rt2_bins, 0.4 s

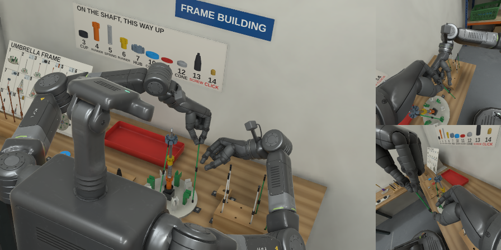R 474 -75 291, -62 53 -58, 69 71 -9, 7, tips 15 31 124, 16 62 126, 7 44 74, -10 41 66, -21 39 60. L 459 -51 381, -19 -22 -96, -77 64 0, 0, tips 16 -39 124, 16 -53 126, 7 -45 63, -11 -43 56, -22 -42 51. Base. Camera -572 -457 1247, 74 32 -59, 44 -90 6

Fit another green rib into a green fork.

0 123 133 125 134 129 128 235 128 128 128 128 128 128 128 128 128 128 128 128 128 128 128 128 128 128 128 128 128 255 128 128 128 128 128 128 128 128 128 128 128 128 128 128 128 128 128 128
